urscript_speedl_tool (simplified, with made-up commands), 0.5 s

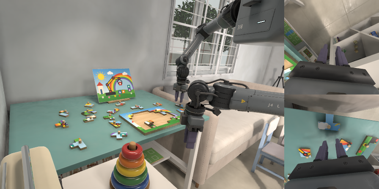R 297 343 1127, 0 100 0, 82 0 -57, 28. L 208 335 549, 0 100 0, -3 0 -100, 28. Base. Camera 408, 2 27 96, 100 -8 0

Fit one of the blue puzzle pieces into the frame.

right: speedl(in_tool([0.081, -0.003, 0.042, 0.00, 0.00, 0.00]), a=5)
right: rq_move(180)
left: speedl(in_tool([0.000, 0.000, 0.000, 0.00, 0.00, 0.00]), a=5)
left: rq_move(179)
set_base([0.000, 0.000, 0.000])
